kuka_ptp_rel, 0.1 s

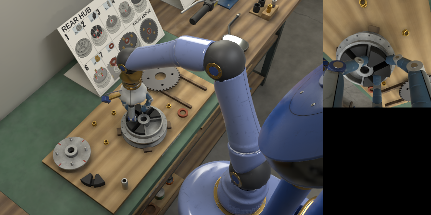R joints 15 21 19 106 -9 54 65, 490 -5 93, -1 -1 -100, 54 -84 1, 40, tips 0 -28 146, 24 14 146, -25 14 146. Torso joints 467. Camera -63 538 1157, 37 -46 -80, -77 -63 0

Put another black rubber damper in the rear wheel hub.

GRIP(39.7)
SET_thumb({thumb_x 0.0, thumb_y -1.5, thumb_z 0.5})
SET_index({index_x 2.1, index_y 1.0, index_z 0.5})
SET_middle({middle_x -2.0, middle_y 0.5, middle_z 0.5})
